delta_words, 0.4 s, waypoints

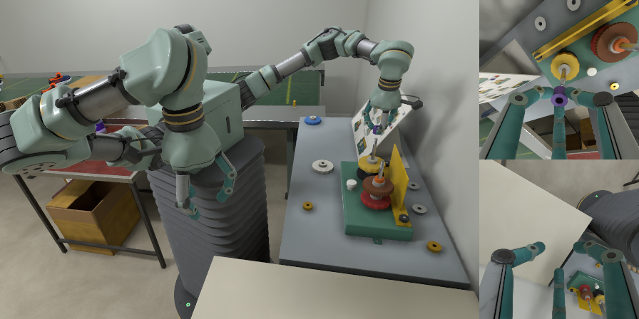R -100 333 396, 0 100 0, 28 0 96, 52, tips 0 -34 146, 30 17 146, -29 17 146. L 416 477 865, 2 99 15, -23 15 -96, 21, tips 0 18 146, 15 -9 146, -16 -9 146. Base. Camera 736, -5 54 84, 100 10 0

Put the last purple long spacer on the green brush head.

R right 0 close 1t500501500i500500500m500500500 L down 44 near 1 close 14t500492496i490505495m511505495 B500500500
